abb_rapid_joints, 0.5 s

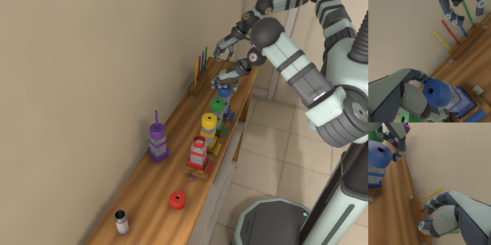R joints 134 63 40 112 38 -3 -73, 502 -276 175, 1 0 -100, 86 51 1, 24, tips 13 21 104, 20 58 105, 5 58 105, -8 34 55. L joints 122 -20 65 96 70 6 29, 442 -104 151, 0 0 -100, -100 -8 0, 63, tips 12 -1 105, 20 -77 105, 5 -78 105, -9 -33 55. Torso joints 788. Base. Camera 245 875 875, 26 -69 -68, -93 -37 2
T_ROB_R: MoveAbsJ [133.8,63.2,40.5,112.3,38.4,-2.8,-72.7], vmax, fine, tool0;
T_ROB_R: g_MoveTo 24.2;
T_ROB_R: Set_thumb [12.6,21.0,104.1];
T_ROB_R: Set_index [19.9,57.6,105.4];
T_ROB_R: Set_middle [5.3,57.9,105.3];
T_ROB_R: Set_ring [-8.2,33.7,55.5];
T_ROB_L: MoveAbsJ [121.7,-19.6,65.2,95.7,70.0,6.4,29.1], vmax, fine, tool0;
T_ROB_L: g_MoveTo 63.2;
T_ROB_L: Set_thumb [12.5,-1.5,104.6];
T_ROB_L: Set_index [20.1,-76.9,105.3];
T_ROB_L: Set_middle [5.0,-77.7,105.4];
T_ROB_L: Set_ring [-8.8,-33.4,54.9];
Set_torso [788.3];
Set_base [0.0,0.0,0.0];

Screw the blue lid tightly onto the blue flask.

T_ROB_R: MoveAbsJ [133.9,63.3,40.4,112.3,38.4,-2.9,-72.7], vmax, fine, tool0;
T_ROB_R: g_MoveTo 24.4;
T_ROB_R: Set_thumb [12.6,21.5,104.2];
T_ROB_R: Set_index [20.0,57.8,105.4];
T_ROB_R: Set_middle [5.3,58.0,104.7];
T_ROB_L: MoveAbsJ [121.6,-20.0,65.2,95.4,70.0,6.3,29.1], vmax, fine, tool0;
T_ROB_L: g_MoveTo 63.3;
T_ROB_L: Set_thumb [12.5,-1.2,104.6];
T_ROB_L: Set_index [20.1,-76.4,105.3];
T_ROB_L: Set_middle [5.0,-78.1,105.3];
T_ROB_L: Set_ring [-8.8,-33.4,55.0];
